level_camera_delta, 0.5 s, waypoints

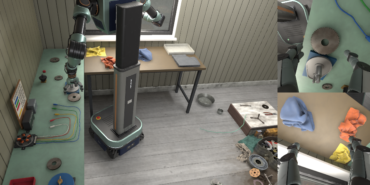R -54 852 2031, 0 100 0, -74 0 -67, 126, tips 0 -75 146, 12 74 147, -12 74 147. L -426 1061 1328, -5 100 6, -86 -1 -52, 110, tips 0 64 145, 12 -63 147, -12 -63 147. Base. Camera 1123, 5 61 79, 100 -8 0

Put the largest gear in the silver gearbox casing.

R500500500500500500500 L503517487502497501501t500500500i500500500m500500500 B500500500
